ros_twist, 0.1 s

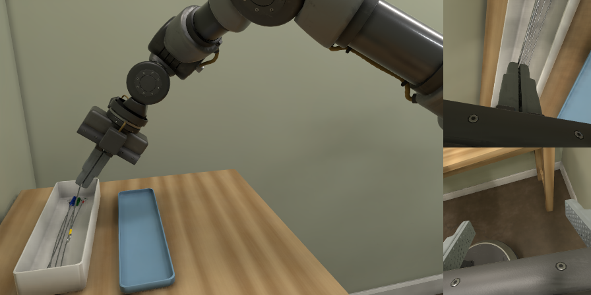R 453 -24 232, -2 82 -57, 100 0 -5, 110. L 418 816 108, 1 59 -81, -3 -81 -59, 1. Camera -212 743 349, 92 -26 -30, -28 -96 0

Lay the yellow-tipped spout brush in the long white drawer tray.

right_twist: {linear: {x: 0.000, y: 0.000, z: 0.000}, angular: {x: 0.00, y: 0.00, z: 0.00}}
right_gripper: {position: 0.110}
left_twist: {linear: {x: -0.008, y: 0.044, z: 0.001}, angular: {x: 0.00, y: 0.00, z: 0.00}}
left_gripper: {position: 0.002}
